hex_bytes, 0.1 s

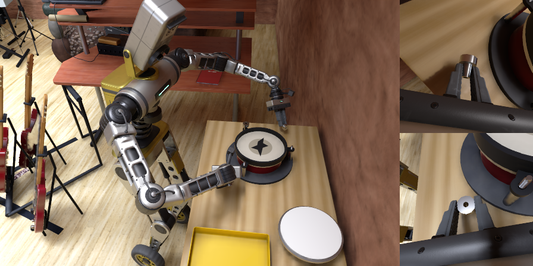R 78 1010 913, 6 69 72, 100 -2 -7, 27. L 372 1010 1208, 19 74 -65, -86 -19 -46, 15. Base. Camera 1060, -2 66 75, 100 3 0

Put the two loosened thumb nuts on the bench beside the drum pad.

7D38008307FA808804D647AC7F78247FB81E8E4EEC800800800
